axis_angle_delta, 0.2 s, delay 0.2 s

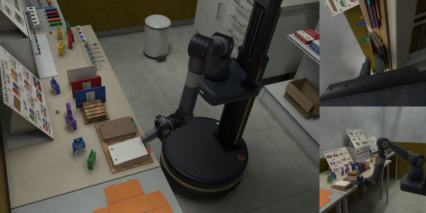R 579 320 49, 96 25 -13, -14 -1 -99, 14. Base. Camera 961 1247 1182, -32 -66 -68, -93 37 7

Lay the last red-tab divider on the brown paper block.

position: -2.1 -2.0 2.8; rotation: -1.00 -0.06 0.05 10.9
base: 0.0 0.0 0.0
